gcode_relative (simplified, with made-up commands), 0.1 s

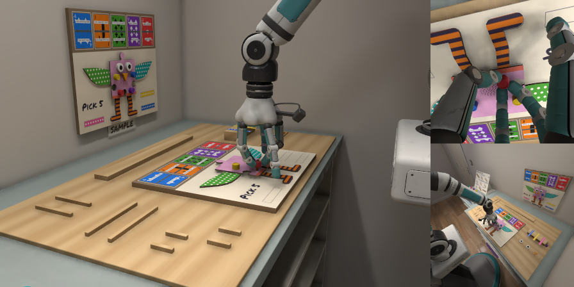R 453 26 53, 0 0 -100, 91 42 0, 14, tips 0 -15 146, 90 -29 145, 10 12 146, -8 11 147, -89 -29 145. Base. Camera 174 867 336, 40 -88 -27, -91 -42 0

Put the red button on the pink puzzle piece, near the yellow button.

G91 G1 X-0.4 Y0.5 Z-0.5 A0.0 B0.0 C0.0 S0.2
